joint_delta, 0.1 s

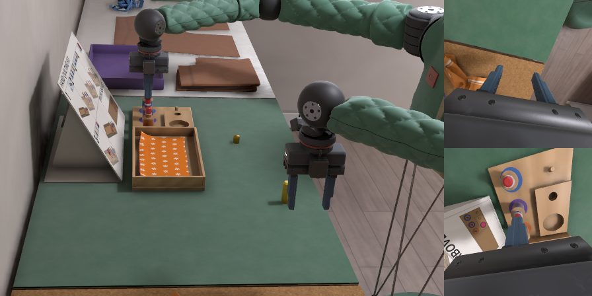R joints 86 53 -86 89 87 -91 -47, 856 -385 97, 1 0 -100, -99 12 -1, 0. L joints 99 73 -92 117 -85 94 -52, 648 430 182, 0 0 -100, -99 11 0, 59. Torso joints 572. Camera 1134 1622 891, -22 -88 -43, -97 22 6

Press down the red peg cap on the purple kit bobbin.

R488498495495496510498500 L500497500497501502500500 T498
